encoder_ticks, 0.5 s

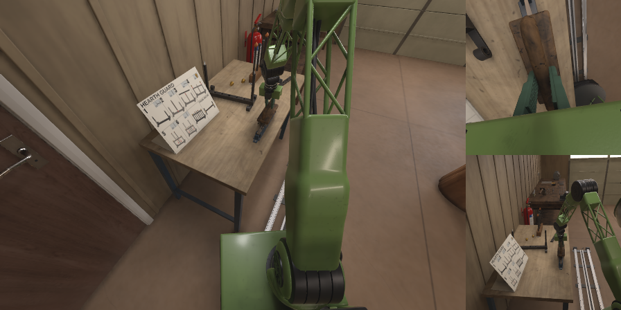R joints 3 40 106 -14 30 39, 849 -69 858, 7 -12 -99, -51 -86 7, 21. Torso joints 573. Base. Camera 17 189 1488, 62 -4 -78, -6 -100 0
2081,2499,3260,1890,2388,2497,21,573,0,0,2048

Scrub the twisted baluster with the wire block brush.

2067,2486,3304,1873,2360,2529,0,572,0,0,2048
